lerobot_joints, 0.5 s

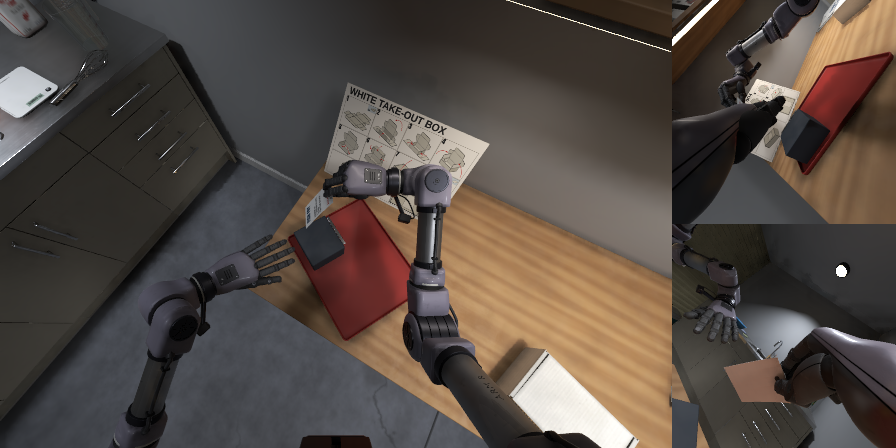R joints 22 -5 97 77 -91 -72, 516 13 247, 16 72 -68, -12 69 71, 0, tips 16 43 123, 21 56 125, 5 52 124, -12 42 56, -28 39 51. L joints -25 25 138 55 -60 -60, 355 198 144, 43 -14 -89, -30 91 -29, 29, tips 56 -104 74, 30 -143 97, 5 -153 102, -20 -144 97, -44 -122 85. Torso joints 601. Base. Head 0 69. Camera 216 0 808, 36 0 -93, 0 -100 0
{"right_j1.pos": 22.1, "right_j2.pos": -5.3, "right_j3.pos": 97.2, "right_j4.pos": 77.4, "right_j5.pos": -90.9, "right_j6.pos": -72.3, "right_grip.pos": 0, "right_thumb_x.pos": 15.6, "right_thumb_y.pos": 43.5, "right_thumb_z.pos": 122.8, "right_index_x.pos": 21.2, "right_index_y.pos": 55.5, "right_index_z.pos": 124.5, "right_middle_x.pos": 5.0, "right_middle_y.pos": 51.6, "right_middle_z.pos": 123.7, "right_ring_x.pos": -11.7, "right_ring_y.pos": 42.1, "right_ring_z.pos": 56.0, "right_little_x.pos": -27.6, "right_little_y.pos": 39.5, "right_little_z.pos": 51.1, "left_j1.pos": -24.8, "left_j2.pos": 24.9, "left_j3.pos": 138.0, "left_j4.pos": 54.9, "left_j5.pos": -60.3, "left_j6.pos": -59.6, "left_grip.pos": 30, "left_thumb_x.pos": 55.8, "left_thumb_y.pos": -104.1, "left_thumb_z.pos": 74.1, "left_index_x.pos": 30.3, "left_index_y.pos": -143.3, "left_index_z.pos": 96.9, "left_middle_x.pos": 5.0, "left_middle_y.pos": -153.3, "left_middle_z.pos": 101.8, "left_ring_x.pos": -20.1, "left_ring_y.pos": -144.5, "left_ring_z.pos": 97.3, "left_little_x.pos": -44.2, "left_little_y.pos": -121.9, "left_little_z.pos": 85.3, "t1.pos": 600.7, "forward.pos": 0.0, "left.pos": 0.0, "turn_left.pos": 0.0, "pan.pos": 0.0, "tilt.pos": 68.7}

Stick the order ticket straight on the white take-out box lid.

{"right_j1.pos": 17.3, "right_j2.pos": -7.2, "right_j3.pos": 106.1, "right_j4.pos": 60.6, "right_j5.pos": -82.8, "right_j6.pos": -55.9, "right_grip.pos": 0, "right_thumb_x.pos": 16.7, "right_thumb_y.pos": 57.7, "right_thumb_z.pos": 117.2, "right_index_x.pos": 20.2, "right_index_y.pos": 46.8, "right_index_z.pos": 121.4, "right_middle_x.pos": 5.0, "right_middle_y.pos": 42.9, "right_middle_z.pos": 119.6, "right_ring_x.pos": -11.7, "right_ring_y.pos": 43.0, "right_ring_z.pos": 55.5, "right_little_x.pos": -27.3, "right_little_y.pos": 39.3, "right_little_z.pos": 51.2, "left_j1.pos": -24.8, "left_j2.pos": 24.8, "left_j3.pos": 138.0, "left_j4.pos": 54.9, "left_j5.pos": -60.3, "left_j6.pos": -59.6, "left_grip.pos": 30, "left_thumb_x.pos": 55.8, "left_thumb_y.pos": -104.4, "left_thumb_z.pos": 74.2, "left_index_x.pos": 30.3, "left_index_y.pos": -143.2, "left_index_z.pos": 97.1, "left_middle_x.pos": 5.0, "left_middle_y.pos": -152.7, "left_middle_z.pos": 101.8, "left_ring_x.pos": -19.8, "left_ring_y.pos": -144.2, "left_ring_z.pos": 98.0, "left_little_x.pos": -44.4, "left_little_y.pos": -122.3, "left_little_z.pos": 84.9, "t1.pos": 600.7, "forward.pos": 0.0, "left.pos": -0.1, "turn_left.pos": 0.0, "pan.pos": 0.2, "tilt.pos": 68.7}
